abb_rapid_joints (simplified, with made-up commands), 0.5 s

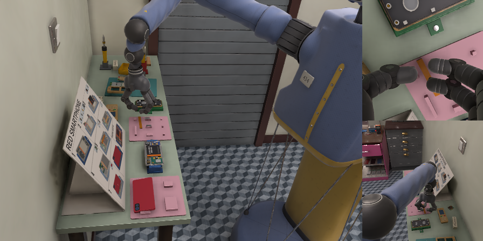R joints 116 57 -124 110 -75 12 0, 676 -421 44, -7 3 -100, -76 65 7, 13, tips 0 -19 159, 15 17 160, -15 17 160. Torso joints 586. Camera 998 709 800, -35 -75 -56, -92 38 7
MoveAbsJ [115.8,57.4,-124.2,110.2,-75.5,12.3,0.2], v10, fine, tool0;
g_MoveTo 12.8;
Set_thumb [0.0,-18.6,159.0];
Set_index [15.2,16.6,159.8];
Set_middle [-15.2,16.7,159.8];
Set_torso [585.7];

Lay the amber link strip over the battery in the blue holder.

MoveAbsJ [117.8,58.6,-126.6,112.7,-73.5,8.5,-33.4], v30, fine, tool0;
Set_thumb [0.0,-18.1,159.1];
Set_index [15.2,15.9,160.2];
Set_middle [-15.2,16.8,159.7];
